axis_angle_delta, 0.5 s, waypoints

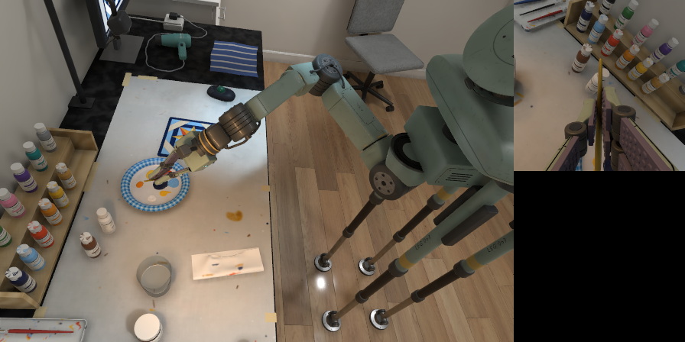R 866 51 231, 73 22 -65, 57 -72 40, 5. Camera 727 544 907, -12 -62 -78, -99 2 14

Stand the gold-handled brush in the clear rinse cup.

position: 3.4 13.2 1.7; rotation: 0.90 -0.20 -0.38 20.7; gripper: 0.5
